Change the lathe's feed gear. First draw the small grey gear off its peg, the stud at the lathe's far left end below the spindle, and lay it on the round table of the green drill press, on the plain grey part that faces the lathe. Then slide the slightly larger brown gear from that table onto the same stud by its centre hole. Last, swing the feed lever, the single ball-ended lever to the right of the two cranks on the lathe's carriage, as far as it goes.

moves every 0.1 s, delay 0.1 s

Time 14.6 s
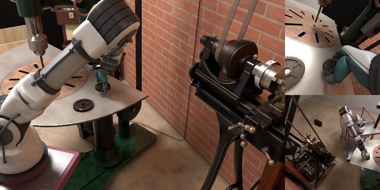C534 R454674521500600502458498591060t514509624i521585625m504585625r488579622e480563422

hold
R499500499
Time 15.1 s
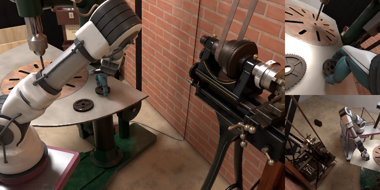C534 R454677521500600502458498591060t514509624i522585625m504585625r488579622e482564424

R499500500
R499503500
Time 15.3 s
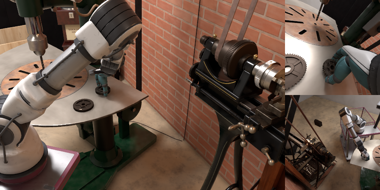C534 R454677521500600502458498591060t515509624i521585625m504585625r488579622e482564424

R499504499
R499504499
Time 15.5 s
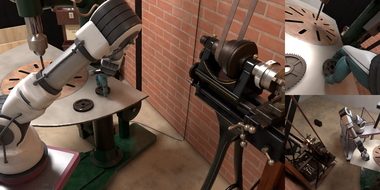C534 R454678521499600502458498591060t515509624i521585625m504585625r488579622e482565425

R499498499
hold
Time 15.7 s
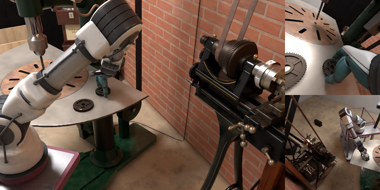C534 R454679521500600502458498591060t515509624i521585625m504585626r488579622e482565425

hold
hold
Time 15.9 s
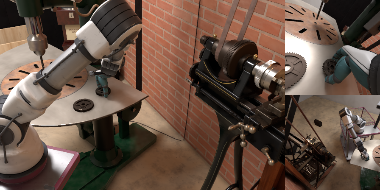C534 R454679521500600502458498591060t515509624i521585625m504585626r488579622e482565425

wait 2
Rt502529495i499482498m500489498
Rt501513499i499492500m500495499
Rt500499500i500501500m500501500
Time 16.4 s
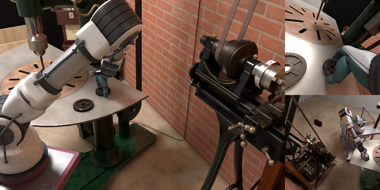C534 R454679521500600502458498591061t515509624i521585625m504585625r488579622e482565425

Rt500497500i500503500m501503500r500503500
Rt500496500i500504500m501504500r500505500
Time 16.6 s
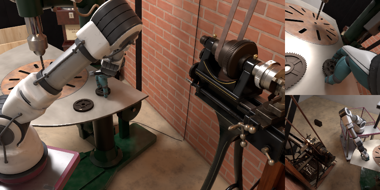C534 R454679521500600502458498591063t516508624i521586625m504586626r488579622e482565425

Rt500491500i500509500m500509500r500514500
Rt500493500i500506500m500505500
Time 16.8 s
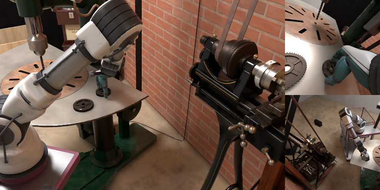C534 R454679521500600502458498591068t516505624i521589626m505588626r488582622e482565425

Rt499496500i500502500
Rt499497500i500502500m500503500r500506500
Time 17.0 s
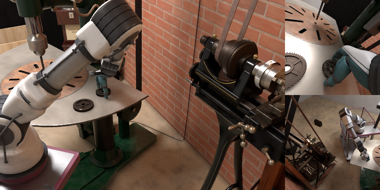C534 R454679521500600502458498591079t515500624i521594626m504593626r488592622e482565425

R498494499t500490499i500507500m500512500r500512500
R498487499
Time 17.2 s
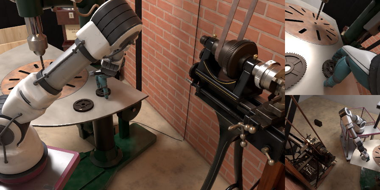C534 R454679521499600502458498591081t515498624i521595626m504594626r488595622e482565425

R497478497
R495472494500499500500i500504499
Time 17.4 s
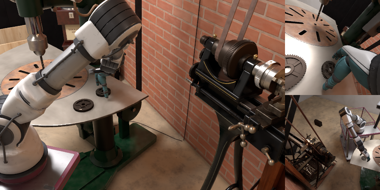C534 R454676521500600502458498591096t515491624i521601626m504604626r488603622e481564424

R487475483500495500500r500501500
R479485470500491500500
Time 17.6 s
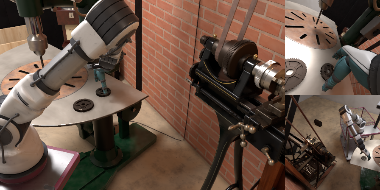C534 R453669519500600502457498590096t515490623i521602625m504605626r488604622e480562420

R474493462500489500500
R472498461500489500500
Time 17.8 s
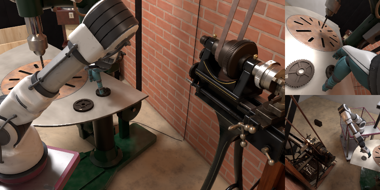C534 R448667512500600502451498587096t515490623i521604625m504605626r488605622e480561414

R475500466499490501500
R480500472499491501500
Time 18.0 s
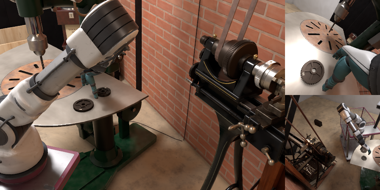C534 R442667504500600502444498583096t515490623i521604625m504605626r488605622e480561407

R485499479500493500500
R489499485500496500500
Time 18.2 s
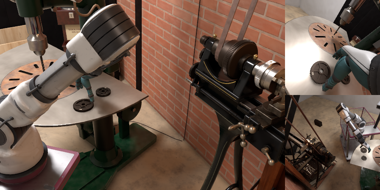C534 R438668498499600501439498579096t515490623i521604625m504605626r488605622e480562403

R494499492500498500500
R497499497
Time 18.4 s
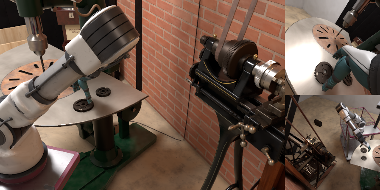C534 R437668496499600502437498578096t515490623i521604625m504605626r488605622e480562401

hold
hold
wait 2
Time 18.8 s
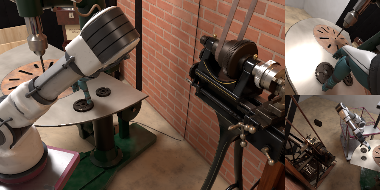C534 R436668496499600502437498577096t515490623i521604625m504605626r488605622e481563400

R498499499
R498499500
hold
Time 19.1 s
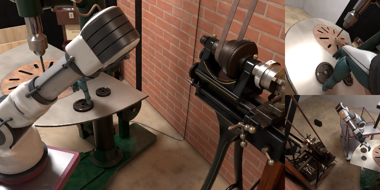C534 R436668495499600502437498577096t515490623i521604625m504605626r488605622e481563400

hold
R498504499
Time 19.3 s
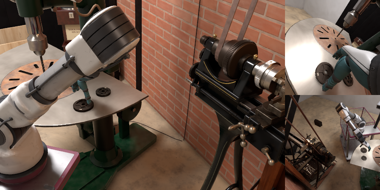C534 R436668496499600502437498577096t515490623i521604625m504605626r488605622e480563401

R498509499
R498514499
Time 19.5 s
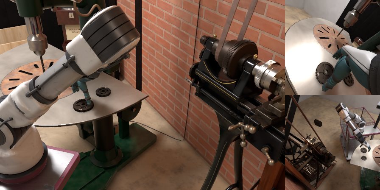C534 R436669496499600502437498577096t515490623i521604625m504605626r488605622e481563401

R498516500t500502501i500498501m500498500r500498500
R498515500
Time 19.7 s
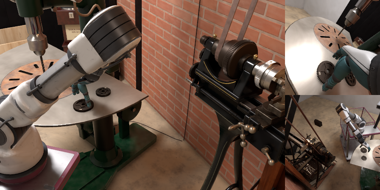C534 R436673496499600502437498577096t515490623i521604625m504605626r488605622e481563404

R498512499
R499509499
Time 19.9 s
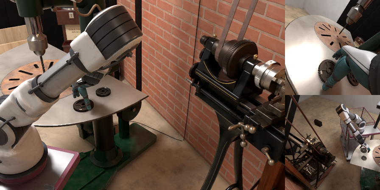C534 R436676496499600502437498577096t515491624i521602625m504603626r488603622e482564407

R499506500
R499503500
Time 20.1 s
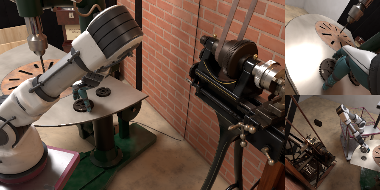C534 R436678496499600502437498577096t515492624i521602625m504603626r488603622e483564408

hold
hold
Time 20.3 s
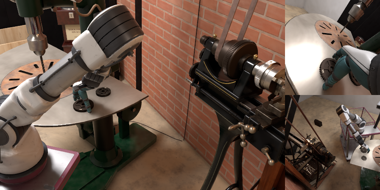C534 R436679496499600502437498577096t515492624i521602625m504603626r488603622e483565410

Rt500505500i500497500m500496500r500496500
hold
Ri500496500m500496500r500496500
